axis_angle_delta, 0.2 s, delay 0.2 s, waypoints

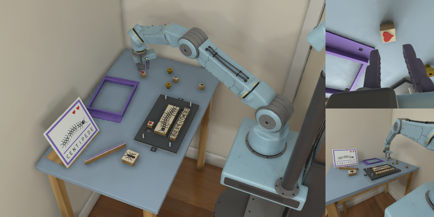R 715 -198 61, -1 0 -100, -71 -70 0, 31. Base. Camera 34 1140 1331, 27 -64 -72, -92 -39 0

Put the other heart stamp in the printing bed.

position: 0.7 -0.8 -0.6; rotation: 0.00 0.00 -1.00 5.0
base: 0.0 0.0 0.0
